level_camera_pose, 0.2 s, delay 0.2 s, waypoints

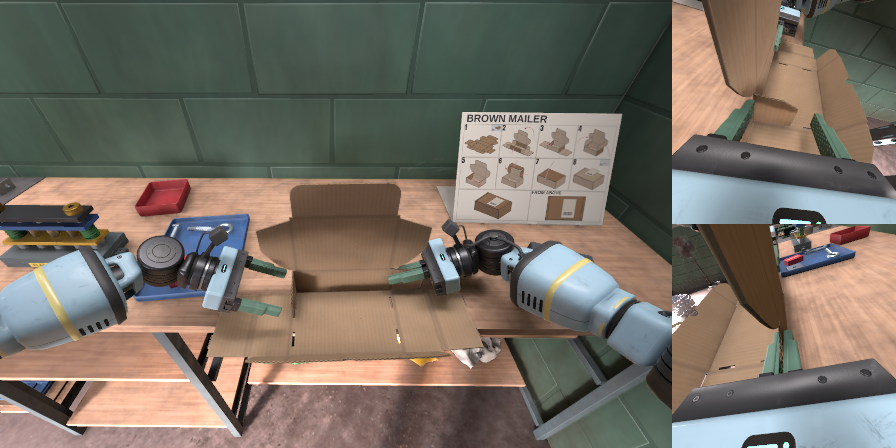R 123 479 395, -95 31 -4, -5 -1 100, 2. L -114 457 342, 90 43 2, 3 0 -100, 79. Base. Head 0 40. Camera 527, 0 64 77, 100 0 0
R531620349405531496495499600002 L471614336590543502503500400079 B500500500 E500500

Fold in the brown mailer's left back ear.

R530620349405532495495500600000 L479607316574567499502496400110 E504500
